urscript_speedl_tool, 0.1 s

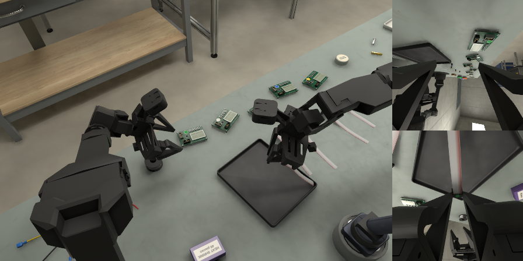R 149 596 393, -40 92 7, -22 -3 -97, 16. L -81 605 459, 71 66 25, -34 1 94, 66. Camera 700, -4 78 62, 100 5 0

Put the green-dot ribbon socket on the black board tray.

speedl(in_tool([0.002, 0.027, 0.155, -0.04, 0.02, -0.13]), a=5) # right
rq_move(211) # right
speedl(in_tool([0.000, 0.000, 0.000, 0.00, 0.00, 0.00]), a=5) # left
rq_move(1) # left
